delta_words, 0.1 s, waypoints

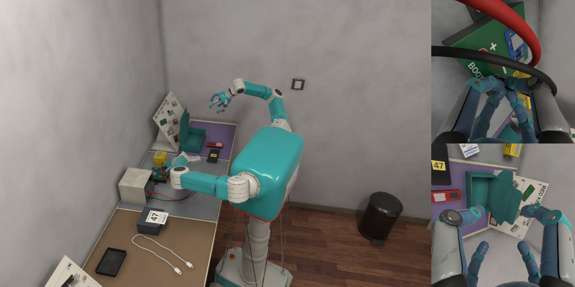R 14 929 1685, -64 74 22, -47 -60 65, 69, tips 0 -42 123, 41 0 123, 0 41 123, -41 0 123. L -287 1262 1464, -56 72 41, -82 -46 -32, 2, tips 0 13 122, 7 0 119, 0 -3 118, -12 0 122. Base. Camera 1319, 1 59 81, 100 -2 0

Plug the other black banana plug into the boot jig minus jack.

R right 1 near 1 tipaway 0 open 1t500499500i501500500m500501500r500500500 L up 1 tipnear 1 close 2t500481487i479500484m500519485r529500478 B500500500
